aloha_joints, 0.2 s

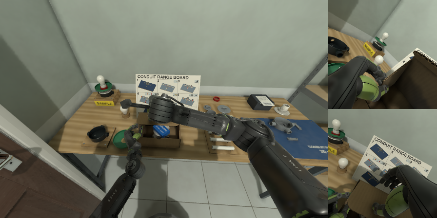R joints 72 10 -72 108 25 -93 85, 497 81 1056, 24 23 -94, 97 0 25, 49, tips 15 16 124, 21 80 125, 4 80 125, -12 80 121, -28 82 109. L joints -3 10 -27 108 -68 -48 150, 518 154 931, 93 -33 -17, -36 -92 -14, 0, tips 15 -38 124, 23 -52 125, 7 -51 124, -10 -44 56, -22 -41 51. Torso joints 456. Base. Camera 104 4 1433, 75 3 -67, 5 -100 0
[-0.052, 0.173, -0.468, 1.886, -1.188, -0.832, 2.618, 0.00, 0.015, -0.038, 0.124, 0.023, -0.052, 0.125, 0.007, -0.051, 0.124, -0.010, -0.044, 0.056, -0.022, -0.041, 0.051, 1.251, 0.181, -1.260, 1.882, 0.431, -1.624, 1.484, 0.51, 0.015, 0.016, 0.124, 0.021, 0.080, 0.125, 0.004, 0.080, 0.125, -0.012, 0.080, 0.121, -0.028, 0.082, 0.109, 0.456, 0.000, 0.000, 0.000]

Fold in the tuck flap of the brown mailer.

[-0.050, 0.171, -0.469, 1.870, -1.197, -0.830, 2.631, 0.00, 0.012, -0.068, 0.109, 0.019, -0.035, 0.117, 0.006, -0.050, 0.123, -0.011, -0.042, 0.056, -0.021, -0.041, 0.051, 1.213, 0.195, -1.318, 1.893, 0.320, -1.581, 1.513, 0.55, 0.015, 0.012, 0.125, 0.021, 0.080, 0.125, 0.004, 0.080, 0.125, -0.012, 0.080, 0.121, -0.028, 0.081, 0.109, 0.456, 0.000, 0.000, 0.000]
